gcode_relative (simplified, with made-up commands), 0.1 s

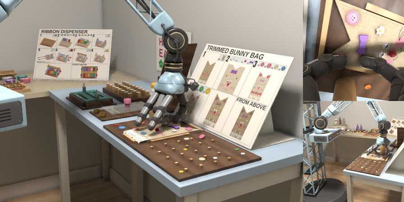R 688 -94 16, -7 -2 -100, -100 -5 7, 23, tips 0 -24 157, 30 125 157, 0 22 160, -30 125 157. Base. Camera -202 -1001 426, 64 72 -26, 75 -66 0

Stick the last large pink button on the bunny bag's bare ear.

G91 G1 X0.1 Y0.0 Z1.9 A0.0 B0.0 C0.0 S23.6
